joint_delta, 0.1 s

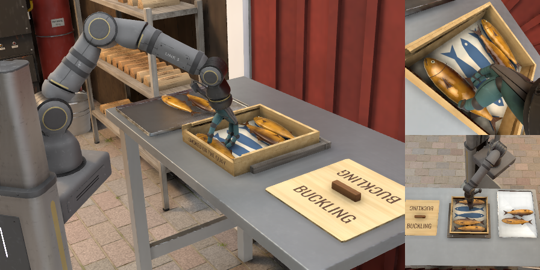R joints 44 34 -35 90 32 55 -47, 236 -419 891, -29 30 -91, 67 -62 -42, 48, tips 13 8 105, 18 68 105, 3 69 106. Torso joints 499. Base. Camera -1083 -807 1525, 87 29 -41, 29 -96 -5

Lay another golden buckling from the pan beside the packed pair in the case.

R496486492489488523511501t500501500i500501500m500501500 B500500500
